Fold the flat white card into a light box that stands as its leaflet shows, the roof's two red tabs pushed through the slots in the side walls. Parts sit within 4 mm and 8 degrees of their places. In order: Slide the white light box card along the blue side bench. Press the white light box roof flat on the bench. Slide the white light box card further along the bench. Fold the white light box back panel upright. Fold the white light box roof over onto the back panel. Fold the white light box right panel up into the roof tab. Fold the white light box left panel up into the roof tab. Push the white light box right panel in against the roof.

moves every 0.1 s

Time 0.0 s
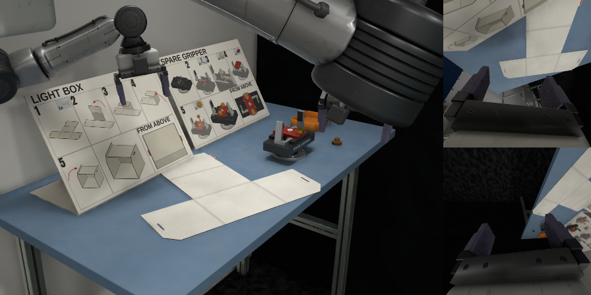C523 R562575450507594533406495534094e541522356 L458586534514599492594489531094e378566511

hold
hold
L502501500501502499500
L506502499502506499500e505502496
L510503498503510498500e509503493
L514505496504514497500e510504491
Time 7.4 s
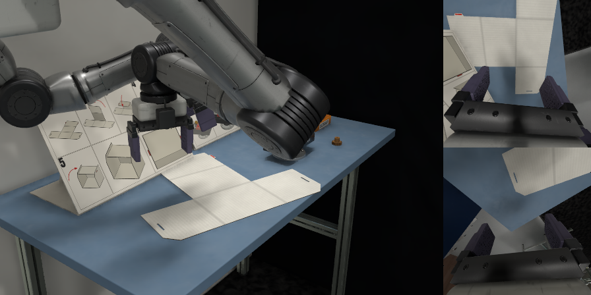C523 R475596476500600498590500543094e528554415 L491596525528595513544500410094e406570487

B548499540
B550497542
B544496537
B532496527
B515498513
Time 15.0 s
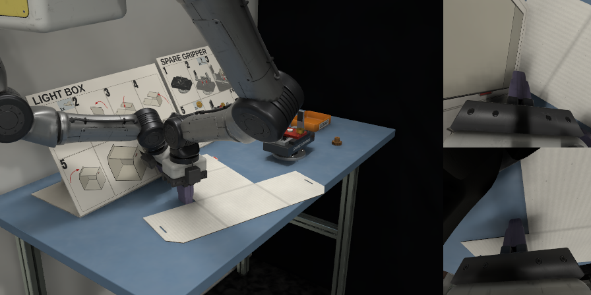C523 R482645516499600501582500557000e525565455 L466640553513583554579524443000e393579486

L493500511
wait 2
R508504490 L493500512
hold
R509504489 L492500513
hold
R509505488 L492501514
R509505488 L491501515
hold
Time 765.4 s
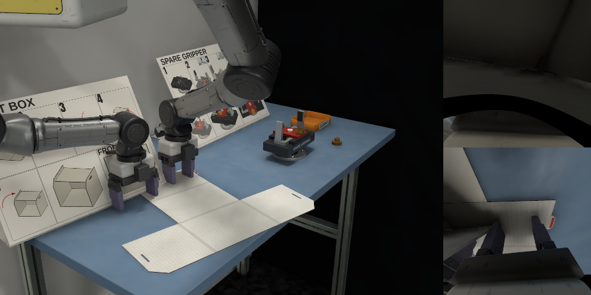C523 R475644545499600496569504572052e519557491 L451645515502600498570500571090e386579469

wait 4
R499519485495501499500 L500514498
hold
R499519486 L501514498
hold
R500519486
hold
L501514499
R501519487
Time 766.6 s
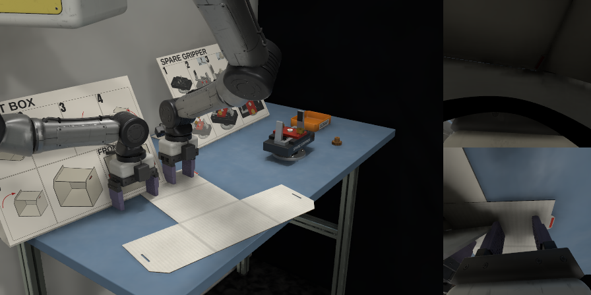C523 R475644545499600496569504572053e519557491 L451645515503600498570499571090e386579469

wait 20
L501515498
hold
hold
hold
hold
hold
hold
hold
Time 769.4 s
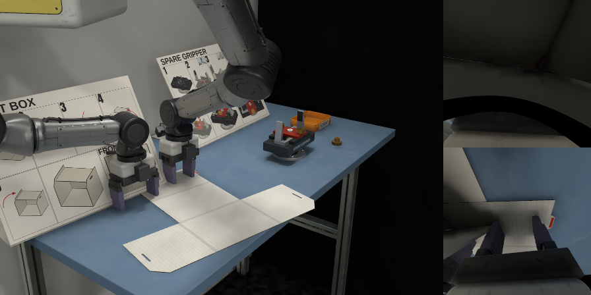C523 R476644546499600496569504572053e520557491 L452645515503600499570499571090e386579469

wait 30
L500514497
hold
hold
hold
hold
hold
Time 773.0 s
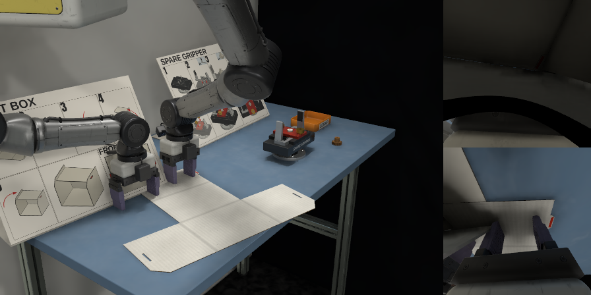C523 R476644546499600496569503572055e520557491 L452645516503600499570499571090e386579469

hold
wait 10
R498517486495501499495 L500513497
R498515488496501499500 L500512497495501502500
R498513489 L500510498496501502500
R498511491496500500500 L500509498496501501500
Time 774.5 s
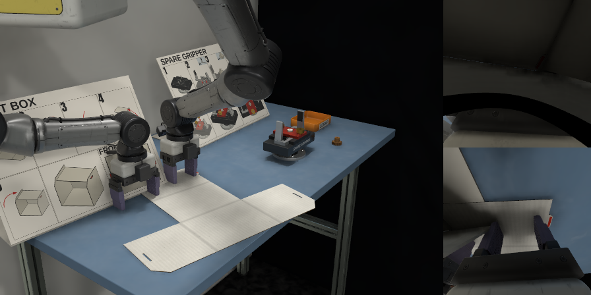C523 R477644546500600497569502572056e520557491 L452645516502600499570499572091e386579469

R497509492497500501500 L500507498497501501500
R496507494 L500506498
R496504495497500501500 L500504499498501501500
R496502497 L500503499498501500500
R496503498498499501500
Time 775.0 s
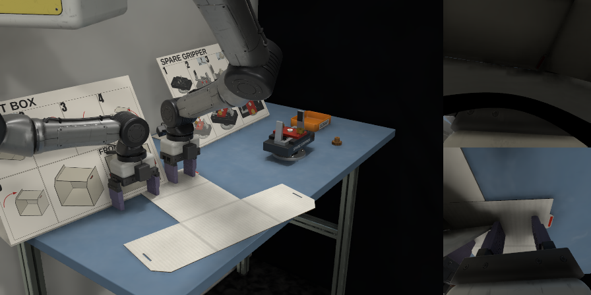C523 R476644546499600497569503572051e520557491 L452644515503600499570499571093e386579469

R497503498
hold
hold
R505495493499500501460 L503496492499500500460
R510487486499500501460 L502490484499500501460
R511487472500501500460 L492492475499500501460e485503484
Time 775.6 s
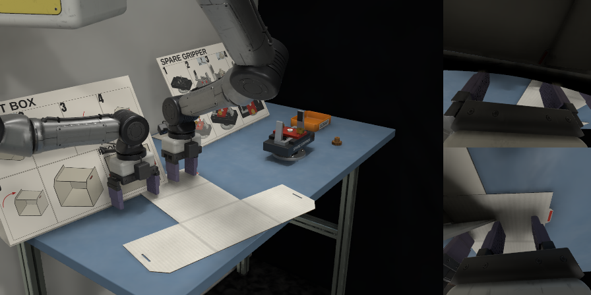C523 R477642544498600496569504572050e524556489 L452643513503600498570500572094e386579467

R504493460500502500460e527498477 L477497471
R495498450500502500461e523501474 L465501466500500501500
R493499447500502500500 L463502463501500501460
R495499446500502500500 L464501463501500501460
R495499447500502500500 L464501464500500501460
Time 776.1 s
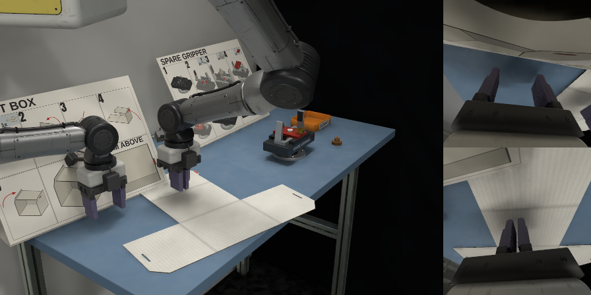C523 R478638520499600497572503570007e537557474 L438641496501600499570500571062e368580451

R494500447500502500500 L463502465500500501460
R494500447500502500500 L463502465501500501460e462490474
R494499447500503500500 L464501464501500501461e462488476
R494499448501503500500 L465501466
R494499447501502499500 L468501469500500501500
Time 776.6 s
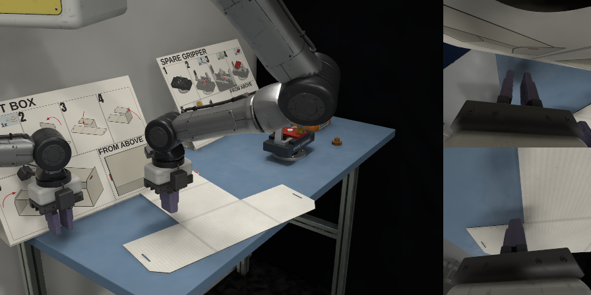C523 R475637488499600499575502566000e543558457 L416641474500600500570500571012e347574436

R494499446500502499500e505501473 L472502473
R494499447500502500500 L479505483500500501500
R495500449500502500500 L487507494
R495502453500502500500 L494506499
R496505461501502500500
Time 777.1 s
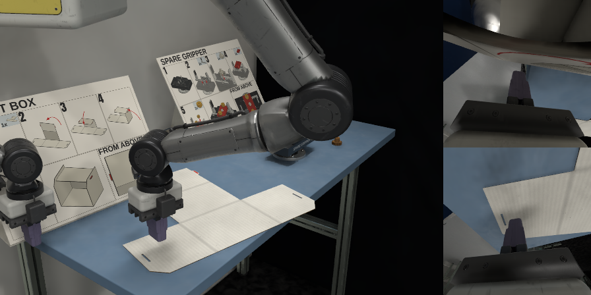C523 R472637460499600499578501563000e545559441 L406643466499600500570501572000e339569431

R497511476 L499502500
R499514489
R499510498
R500505500
R500502500
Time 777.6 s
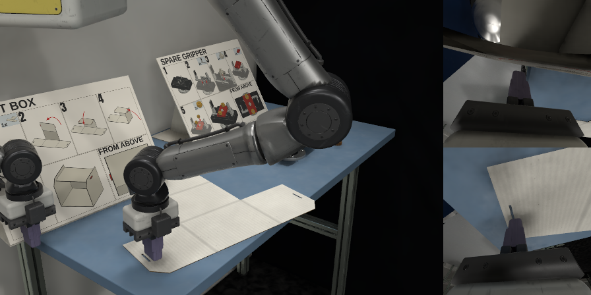C523 R471641453499600500578501562000e543560436 L406643466499600500570501572000e339569431

hold
hold
L500500500
hold
hold
R500500501
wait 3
R500502500 L500502501
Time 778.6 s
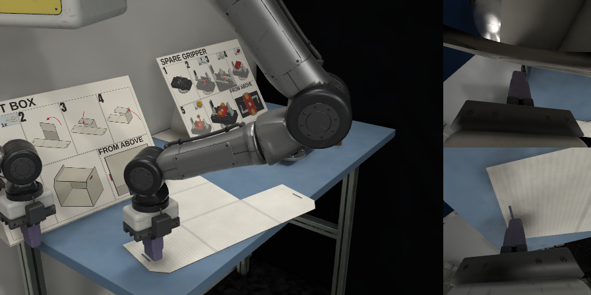C523 R471641453499600500578501562000e543561437 L406643466499600500570501572000e339569431

R500504500500501499500 L499503501501501500500
R500505499 L499504502
R499505499 L498504502
R499505499 L499504502
R500505500 L499503502
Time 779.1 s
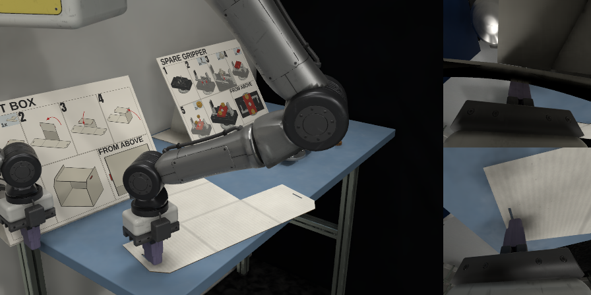C523 R471644453500600500579500562000e542562436 L405645467499600500571501571000e339569432

R500504499 L499502502
R500504500 L498502502
R500504500 L498501502
R500505500 L498501502
R500507500e498502504 L498500502
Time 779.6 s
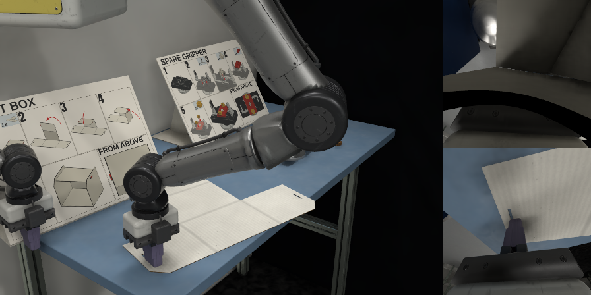C523 R471645453500600500579500562000e542562436 L405646468499600500571501571000e338569432

R500508500 L498500501
R500509500 L498500501
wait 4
L498499500
L497499500
hold
hold
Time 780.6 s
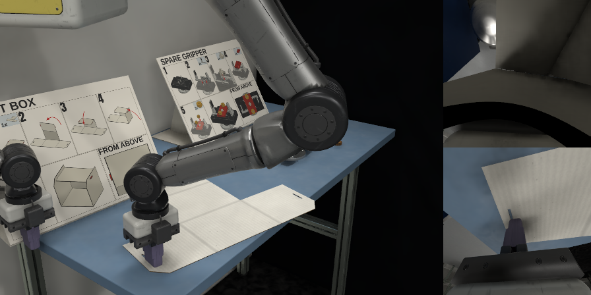C523 R471645453500600500579500562000e542562437 L405646469499600500571500571000e338569433

L497500501501500500500
R501510499
R501511499500500499500 L496500501
R502511499
R503512498499500499500 L495500502
R503513498
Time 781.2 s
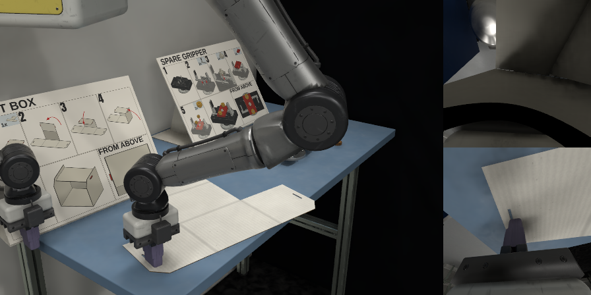C523 R471645453500600500579500562000e542562437 L404646469500600501571499571000e337569432

R504513498499500498500 L495500502
R504514497 L494500502
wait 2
R505514497 L494500502
R506515497499500497500 L493500503500499502500e497500504
L492500503
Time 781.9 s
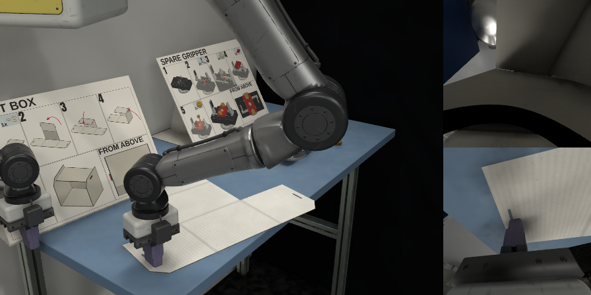C523 R471645453500600500579500562000e542562437 L404646469500600500570500571000e337569433

R507515497 L491500503
R508516497499500497500 L490501503501500503500
L490501503
R509517497499500496500 L489501503
R510517497 L489501503
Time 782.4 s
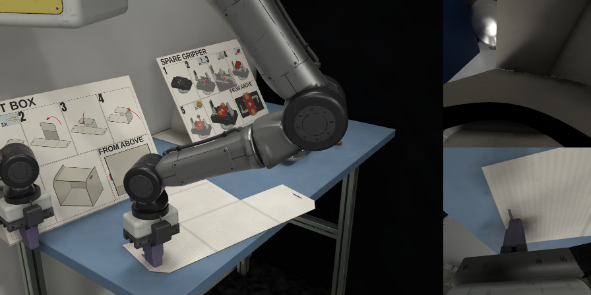C523 R471645453500600500579500562000e542562437 L404646469499600501571500571000e337569434

L489501503
hold
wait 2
L488501503
R511517496 L487501504501499504500
R511517496499500495500 L485501505
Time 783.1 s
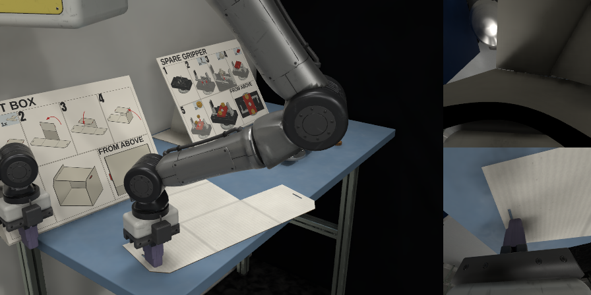C523 R471645453500600500579500562000e542562437 L403646469499600501571500570000e336569434

R512517496 L484501505501499504500
L482501506
R513518495 L481502506501499505500
L481502506
hold
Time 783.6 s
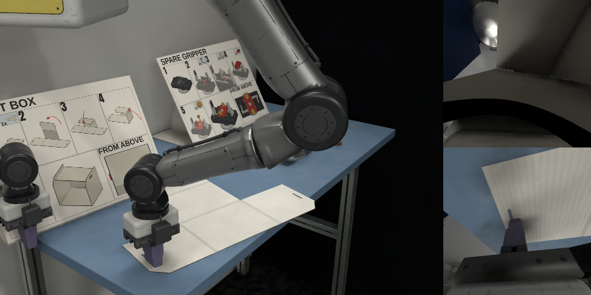C523 R471645453500600500579500562000e541562437 L403646470498600501571501570000e336569434

L482502505501499504500
L482502505
hold
hold
L481502506501499505500
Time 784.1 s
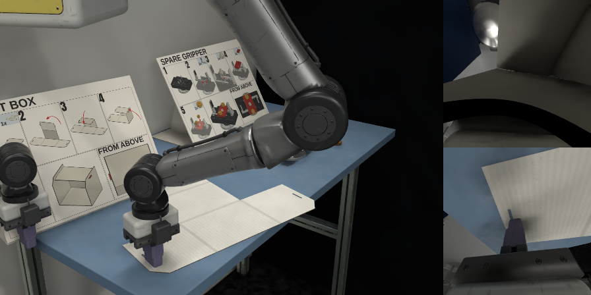C523 R471645453500600500579500562000e542562437 L402646470499600501572500570000e335569434

R514518496 L480502506
R514518496499500494500 L478502507502499506500
L477502508
L477502508
L477502508
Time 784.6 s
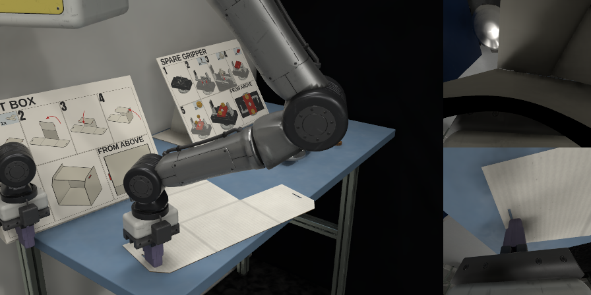C523 R471645453500600500579500562000e541562437 L401646470498600501572501569000e335569434

L477502508
L477502508501499505500
hold
hold
hold
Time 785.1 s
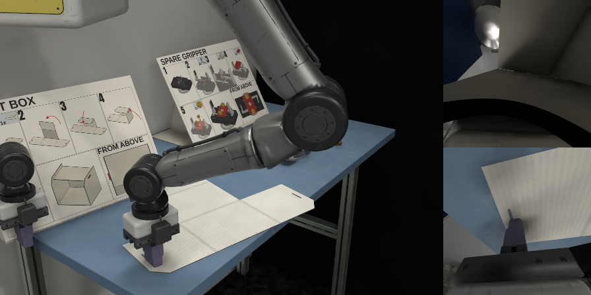C523 R471645453500600500578500562000e541562437 L400646470498600501573501568000e334568435

hold
L479502507
R515518496 L478502508
L477503508
L477503509
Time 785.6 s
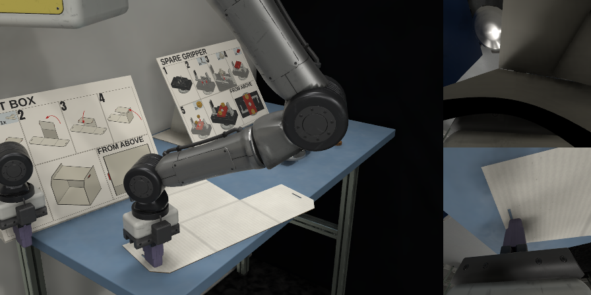C523 R471645453500600500578500562000e541562437 L400646471498600501573501568000e333568435

L476503509502499506500
hold
L476503508
L476503508501498505500
hold
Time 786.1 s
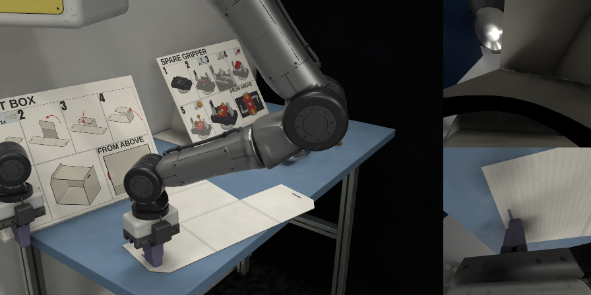C523 R471645453500600500578500562000e541562437 L399646471499600501574501568000e332568435

hold
hold
hold
L479503508502499505500
L478502508
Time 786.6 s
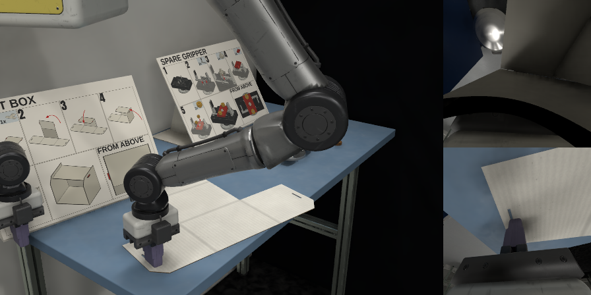C523 R471645453500600500578500562000e541562437 L398646471498600501574500567000e332568435

L477502509
R515519496 L477503509502499506500
R515519496498499494500 L477503509502499506500
L477502509
L477502509501499505500
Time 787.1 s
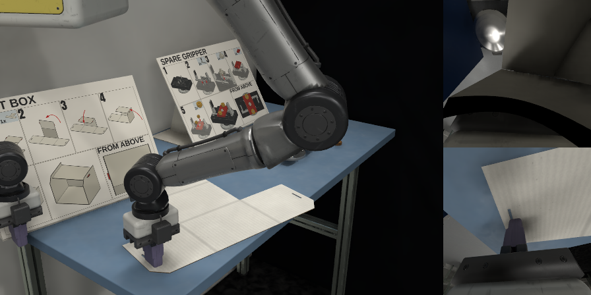C523 R471645453500600500578500562000e541562437 L397646472498600501575500566000e331567436

hold
hold
hold
hold
hold
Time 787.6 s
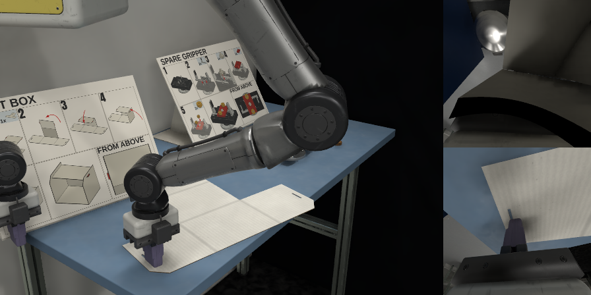C523 R471645453500600500578500562000e541562437 L396646472498600501575501566000e330567436

R512517497499500495500 L484502506502499504500
R510515497499500496500 L488501504501499503500
R507512498499500497500 L491501502e497500503
R505510499499500498500 L496500501500499502500e499500503
R502508499 L500500500500500500500e501500500
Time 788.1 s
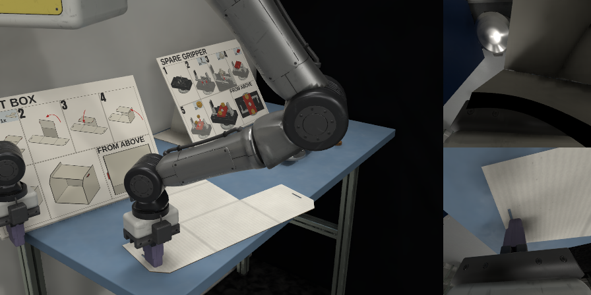C523 R471645453500600500578501562000e542562437 L396646472498600501575501566000e330567437

R500507500500500499500 L504498498
R500506500 L510492493
R501506500 L515488490500499500500
R505506503500499500500 L524491495500498500500
R510506505500498500500 L533497501500496500500
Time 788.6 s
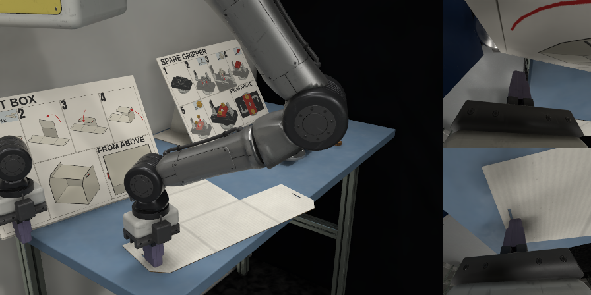C523 R471645453500600500578501562000e542561437 L401642469498600501575501566000e335568434

R516506509500497499500 L539500505500495500500e534514502
R521506511500496498500 L541500507500496499500
R522507512501496499500 L539500507500496499500
R521507510501496499500 L537500505500496500500
R521507510500496499500 L531500505500496500500
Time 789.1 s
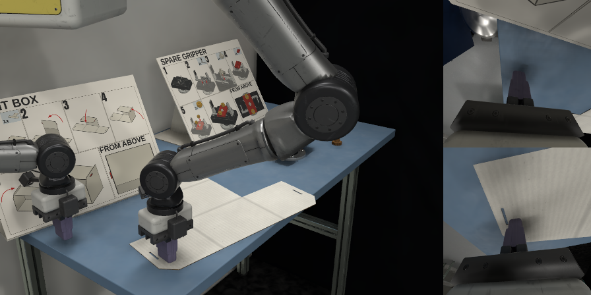C523 R478645456499600499574501568000e547558439 L423642472498600501569501573000e354575435

R521506511500496499500 L527500505500497499500
R521506511500496499500 L520500504500498500500
R521507510501497499500 L514500503500498500500e511503504
R519506509501497499500 L508500501
R516506508500497499500
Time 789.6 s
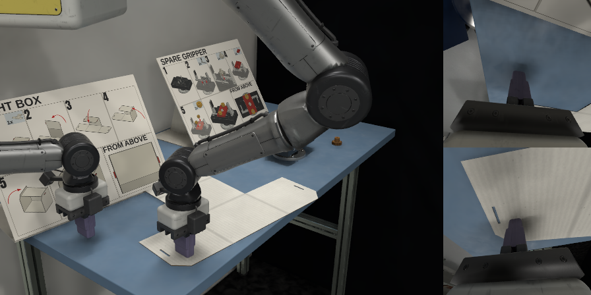C523 R486645461499600499569501572000e552553442 L432642473499600501565500576000e363577436

R511506505
hold
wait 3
L501500501
L502501501
hold
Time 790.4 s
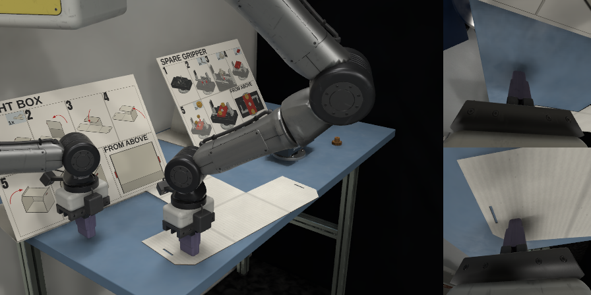C523 R488645462499600499568501574000e553552442 L433642473499600501566500576000e363577436

hold
hold
L490502506500502500500
L480504512500504500500
L472506517500504499500
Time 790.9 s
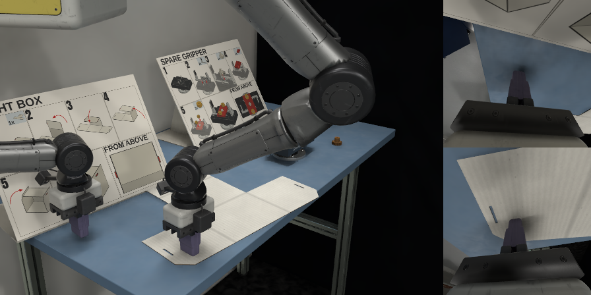C523 R488645462499600499568501574000e553552442 L428643476499600501568500574000e360577438

L471506517500504499500
L476504515500503500500e479498512
L484502511
L493501506
hold
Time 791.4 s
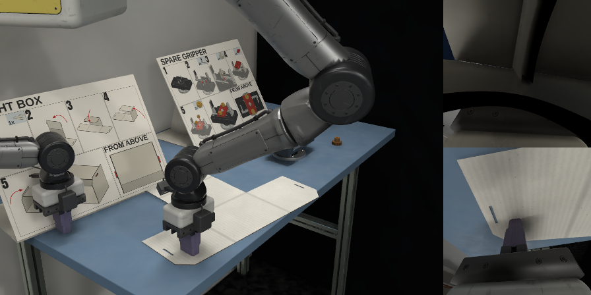C523 R488645462499600499568501574000e553552442 L417645482500600500571500571000e350576442

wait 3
R505507501 L500500501
R505508500500501498500 L499500501
R506509500 L498500502
R506510499500502498500 L498501502500500501500
R507511499 L497501503
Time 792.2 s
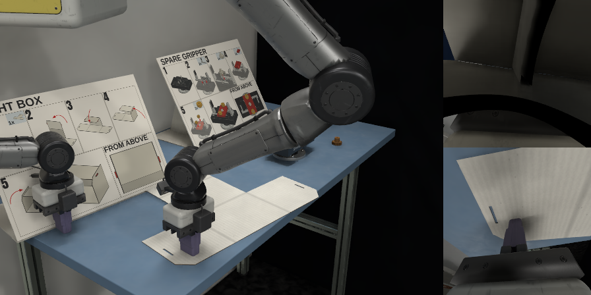C523 R488645462499600500568501573000e552552442 L417645482499600500571500571000e350576442

R507512498500502498500 L496501503501500501500
hold
R507512498499502497500
hold
hold
R508513498 L495501504
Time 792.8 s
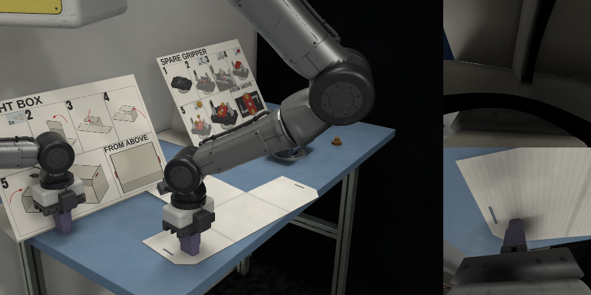C523 R488645462500600500569500573000e552552442 L417645483499600501571500571000e350576442

R508514497e498503502 L494501504501500502500
R509514497499503497500e498503502 L493501504
R509515497 L491501505
R510516496499503497500 L490500505501499503500
R510516496499503496500 L489501505
